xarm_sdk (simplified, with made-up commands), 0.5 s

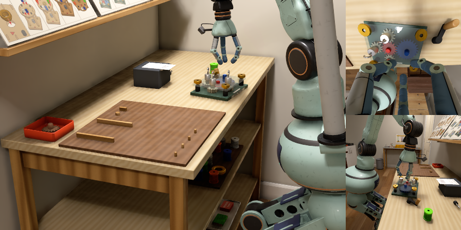R 288 -293 116, -12 6 -99, -60 -80 2, 36, tips 0 -26 146, 22 13 146, -22 13 146. Base. Camera -100 1387 554, 32 -88 -36, -94 -33 -1
arm.set_servo_cartesian([287.8, -293.2, 116.3, 179.0, 7.6, -36.9])
arm.set_gripper_position(214)
arm.move_thumb(0.0, -25.9, 146.4)
arm.move_index(22.3, 13.3, 146.1)
arm.move_middle(-22.4, 12.8, 146.4)
base.move(0.0, 0.0, 0.0)

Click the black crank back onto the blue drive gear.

arm.set_servo_cartesian([314.5, -359.9, 95.2, 192.1, 9.7, 23.8])
arm.set_gripper_position(216)
arm.move_thumb(0.0, -26.3, 146.4)
arm.move_index(22.7, 13.5, 146.1)
arm.move_middle(-23.0, 12.9, 146.4)
base.move(-0.1, 0.2, 0.0)
